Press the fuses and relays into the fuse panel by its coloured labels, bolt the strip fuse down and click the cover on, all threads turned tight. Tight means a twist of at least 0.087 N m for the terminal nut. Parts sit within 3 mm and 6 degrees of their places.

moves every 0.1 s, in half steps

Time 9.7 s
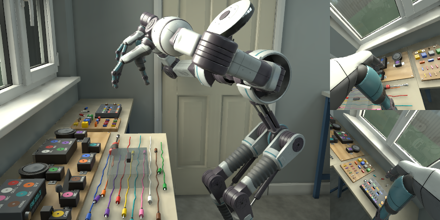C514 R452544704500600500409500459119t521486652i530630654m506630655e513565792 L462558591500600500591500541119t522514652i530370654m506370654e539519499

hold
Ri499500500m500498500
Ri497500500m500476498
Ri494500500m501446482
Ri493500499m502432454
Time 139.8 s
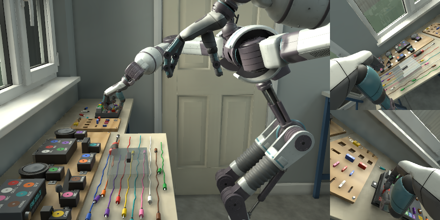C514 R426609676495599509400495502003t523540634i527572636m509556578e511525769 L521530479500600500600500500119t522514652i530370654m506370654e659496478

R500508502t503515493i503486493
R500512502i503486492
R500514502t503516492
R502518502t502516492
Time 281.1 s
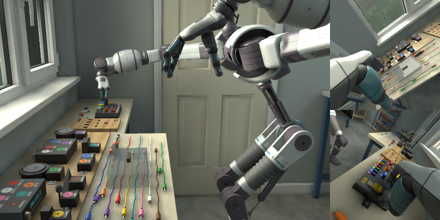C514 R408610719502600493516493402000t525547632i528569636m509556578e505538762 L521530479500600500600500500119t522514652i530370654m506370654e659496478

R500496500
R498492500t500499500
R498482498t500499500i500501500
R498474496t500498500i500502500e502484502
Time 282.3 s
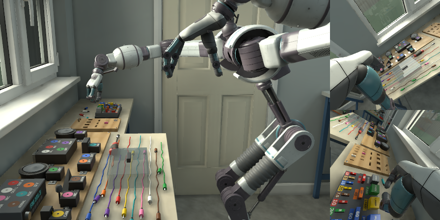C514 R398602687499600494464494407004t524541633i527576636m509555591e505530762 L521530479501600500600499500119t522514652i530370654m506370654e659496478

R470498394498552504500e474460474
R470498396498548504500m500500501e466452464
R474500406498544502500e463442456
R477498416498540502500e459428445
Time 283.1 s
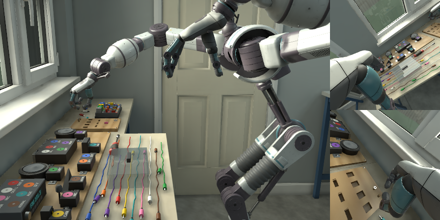C514 R388603650496600494416493447004t524541633i527576636m508554593e489510741 L521530479501600500600499500119t522514652i530370654m506370654e659496478

R486530463502518502500
R495536488
R498520498500502502500
hold
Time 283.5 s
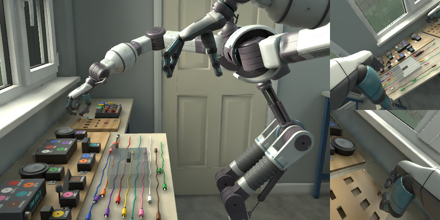C514 R386608645495600495411493454004t524541633i527576636m508554593e486514737 L521530480501600500600499500119t522514652i530370654m506370654e659496478

hold
hold
R500514492
R499528486
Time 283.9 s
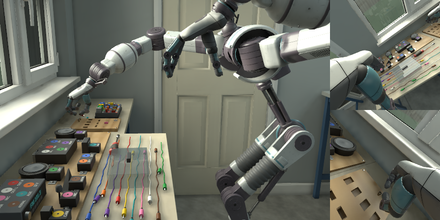C514 R386609644494600495411493454004t524541633i527576636m508554593e486515737 L521530479500600500600500500119t522514652i530370654m506370654e659496478

R499534488
R500528494
R502516498
Re500496498
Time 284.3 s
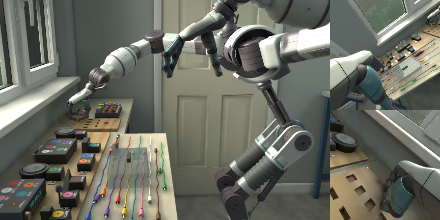C514 R386615642494600495411493454004t524541633i527576636m508554593e485519735 L521530479501600500600499500119t522514652i530370654m506370654e659496478

hold
hold
R500504500500500500500
hold
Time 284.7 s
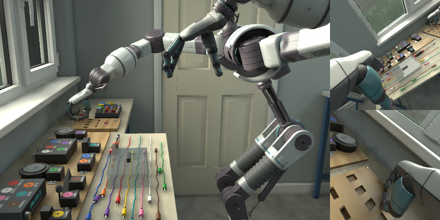C514 R386615642494600495411493454004t524541633i527576636m508554593e485518735 L521530479500600500600500500119t522514652i530370654m506370654e659496478

Rt500503500i500496500
Rt500505500i500495500
Ri500495500
Rt500504500i501494500
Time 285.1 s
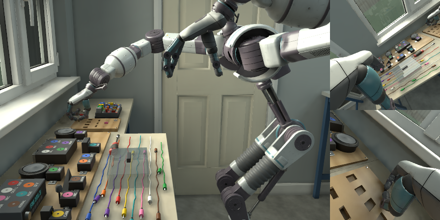C514 R386615642494600495411492454000t524544633i527572636m508554593e485518735 L521530480500600500600500500119t522514652i530370654m506370654e659496478

Rt500498500i501494500
Ri500497500
Rt500502498i500498498m500500499
Rt500505498m500500497
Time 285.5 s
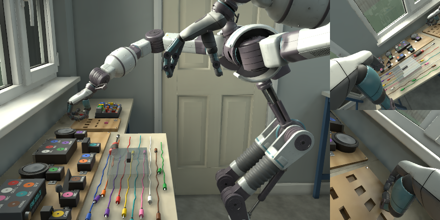C514 R386615642494600495411492454000t524543633i527568636m508554593e485518735 L521530479500600500600500500119t522514652i530370654m506370654e659496478

R500498500t501506498i501498498m500499496
R500492500m500500496
R500488500i501496498m500500496
R500484500t501505499i501495498m500500496
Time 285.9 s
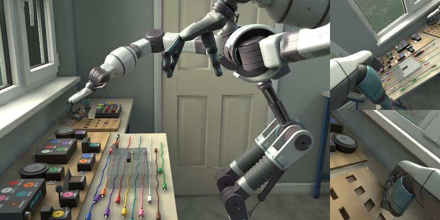C514 R386613642494600495411492454000t524545633i528569636m508554588e485517735 L521530480500600500600500500119t522514652i530370654m506370654e659496478

R502470502t501505498m500500496
R503450508500496500500
R512442529500486500500t501507497i501493497m500500497e522468533
R524454560500474500500i501493496m500500497e537476556
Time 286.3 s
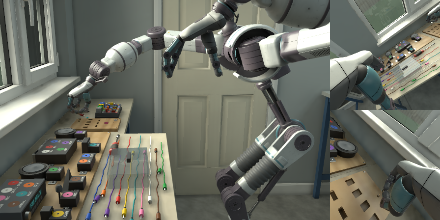C514 R387604645494600495414492450000t525545633i528568636m508554584e487513739 L521531479501600500600499501119t522514652i530370654m506370654e659496478

R535472580500464500500
R535486586500460500500t501507497i501493496m500501497e553546581
R537500588498460498500e557588582
R540504597498456496500e560590574
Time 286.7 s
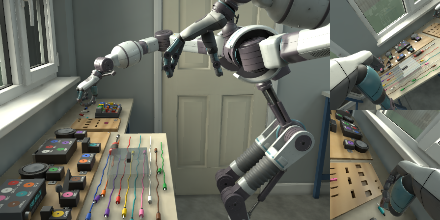C514 R395600662495600494431492428000t525546633i528568636m508555580e498521756 L521530480500600500600500500119t522514652i530370654m506370654e659497478

R544502605500452498500m500501498
R548504605500452498500
R548504605500452498500
R546502605500450498500e536524530
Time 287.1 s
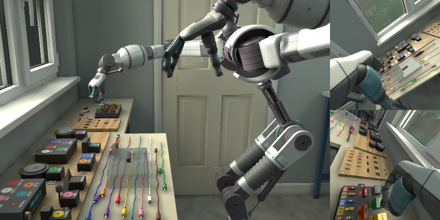C514 R405600684497600493460492409000t525546633i528568636m508556578e510532768 L521530479500600500600500500119t522514652i530370654m506370654e659496478

R546502605500450498500e525512522
R546502605500450496500e519510515
R548504605500452496500e517508513
R546506601502452496500e510506507
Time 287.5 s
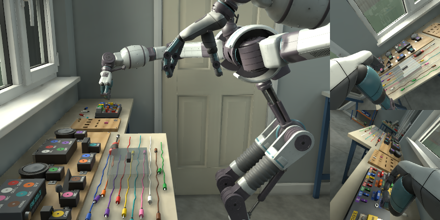C514 R414601706499600492495492400000t525546633i528568636m508556578e516534773 L521530479500600500600500500119t522514652i530370654m506370654e659496478

R542514593502456496500e504506502
R526526560502472498500
R510536525
R502528506502496496500
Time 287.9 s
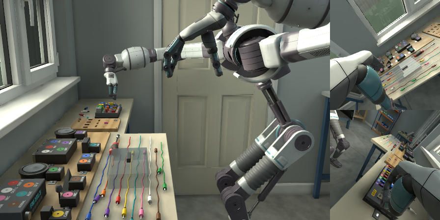C514 R420605720501600493516493402000t525546633i528568636m508556578e517537773 L521530480500600500600500500119t522514652i530370654m506370654e659496478

Rt501505498i501495497
Rt501503499i500496498m500500501
Rm500499502
hold
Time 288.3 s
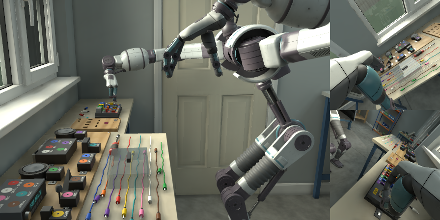C514 R420607720502600493517493402000t525545634i528568636m508556579e516537772 L521530479500600500600500500119t522514652i530370654m506370654e659496478

Rm500499502
R500504498
R500510498
R498514500
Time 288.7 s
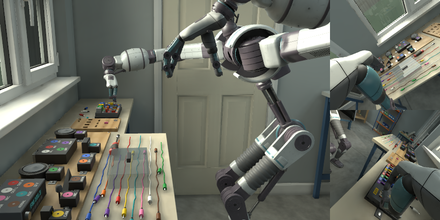C514 R420608720502600493517493402000t525545634i527568636m508555581e516538772 L521530479500600500600500500119t522514652i530370654m506370654e659496478

R498512500
R500510500
R500508500
R500506500t499503499i500498499
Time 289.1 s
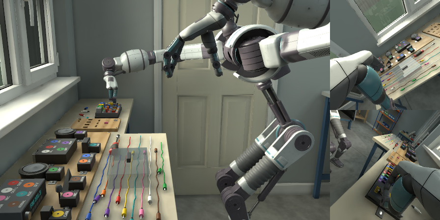C514 R420610720502600493517493402000t525547633i528565635m508555581e516539772 L521530479500600500600500500119t522514652i530370654m506370654e659496478

hold
hold
Rm500500501
R500498498t500502499i500499500m500500502
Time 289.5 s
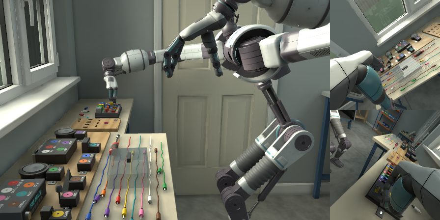C514 R420610720502600493517493402000t525548633i528565634m508555581e516539772 L521530480500600500600500500119t522514652i530370654m506370654e659496478

R500488498t500498500i500504501m500501504
R500480500t500495501i499508501m500500505
R500476502t500494501i499509501
R500484500m500499508
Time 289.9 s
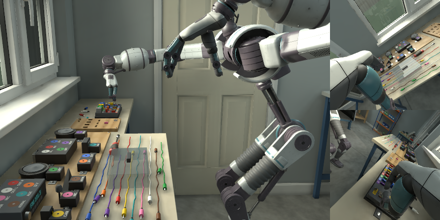C514 R420606720502600493517493402000t524543633i527573636m508555587e516538772 L521530479500600500600500500119t522514652i530370654m506370654e659496478

R500492500i499503500m500500503
Rm500500505e502492502
hold
hold
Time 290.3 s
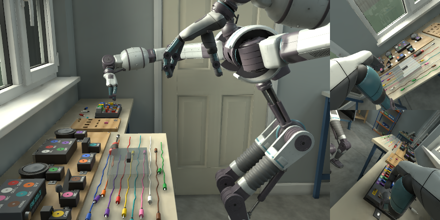C514 R420605720502600493517493402002t524542634i526575636m508554592e516536773 L521530480500600500600500500119t522514652i530370654m506370654e659497478

hold
R510508499500516500500
R522516497500532500500
R530520500500538502500
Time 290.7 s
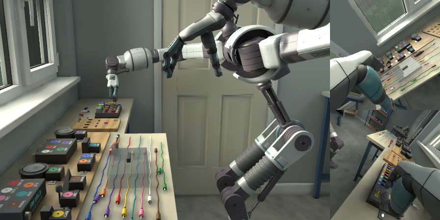C514 R423608719501600494502494400002t524542634i526575636m508554592e521537776 L521530479501600500600499500119t522514652i530370654m506370654e659496478

R530520500498536502500
R520522499498526500500e541496525
R510524499500516500500
R502516498
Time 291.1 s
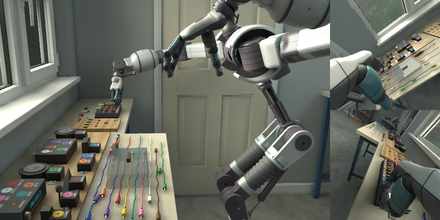C514 R427612719500600493485493401002t524542634i527574635m508554593e530536782 L521530479500600500600500500119t522514652i530370654m506370654e659496478

hold
hold
R500500500
R502496500500500500500i500501501
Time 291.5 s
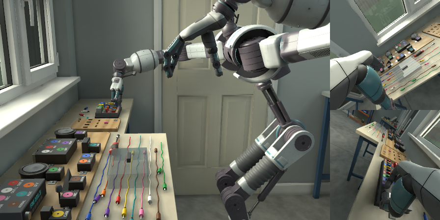C514 R427612719500600493485493401002t524542634i527575635m508554593e530537782 L521530480500600500600500500119t522514652i530370654m506370654e659496478

R502496502
R500498504
R500502504
R500506502
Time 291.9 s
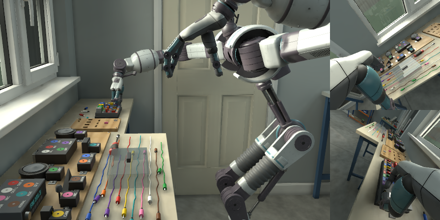C514 R427612720500600493485493401003t524542634i527575636m508554593e531537782 L521530479500600500600500500119t522514652i530370654m506370654e659496478

R500506500
R500506500
hold
hold
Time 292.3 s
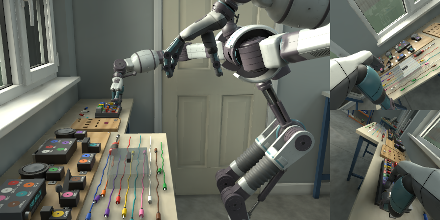C514 R427612720500600493485493401002t524542634i527575635m508554593e531537782 L521530479500600500600500500119t522514652i530370654m506370654e659496478

Rt500502500i500499500
Rt500505500i501495500
Rt500505500
Rt500504500i501495500
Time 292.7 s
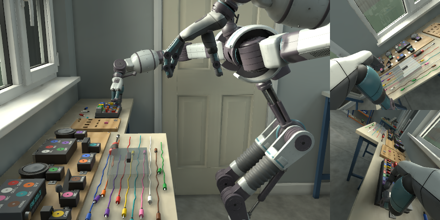C514 R427612719500600492485492401000t524546634i527571636m508554593e531537782 L521530479500600500600500500119t522514652i530370654m506370654e659496478

Rt500504500i500495500
Rt500499500i500499500
Rt500501498i500497498m500500499
Rt501504497i501495497m500500496
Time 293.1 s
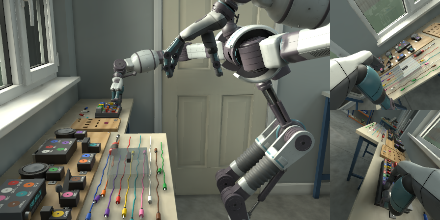C514 R427612719500600492485492401000t524546633i527570635m508554592e531537782 L521530479500600500600500500119t522514652i530370654m506370654e659496478

Rt501506496i501494496
R500500502i501494497m500500496
R500496502t500507497m500500496
R500492500m500500496
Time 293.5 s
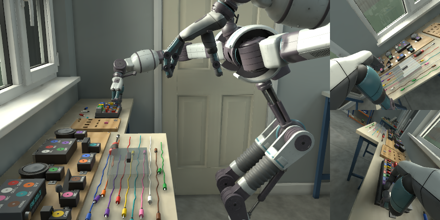C514 R427612720500600493485493401000t524546633i527570635m509555587e531537782 L521530480500600500600500500119t522514652i530370654m506370654e659496478

R498488500500498500500t500505498i501495498m500500496
R488478499500484500500t500503499i500497499m500500496
R476472499500466500500m500500496
R470482498500458500500i501497498m500501497
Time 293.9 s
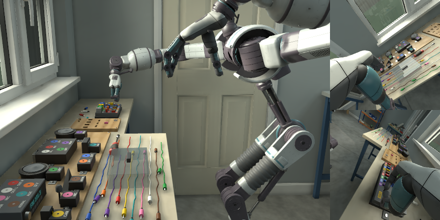C514 R424607720500600492501492400000t524546633i527570636m509555582e526537779 L521530480500600500600500501119t522514652i530370654m506370654e659496478

R470496500500460498500t501504498i501496498e435500454
R482500499502474498500i501495497m500501498
R492498500t501505497
hold
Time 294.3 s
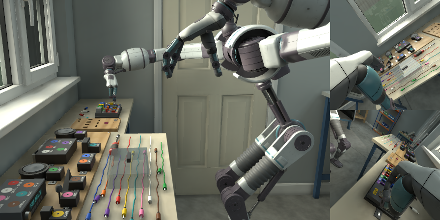C514 R420607720502600493516493402000t524546633i527570635m509556580e517537773 L521530479501600500600499500119t522514652i530370654m506370654e659496478

Rt500503498i500497499
R500502500m500500501
R498508500
R496512500m500499502
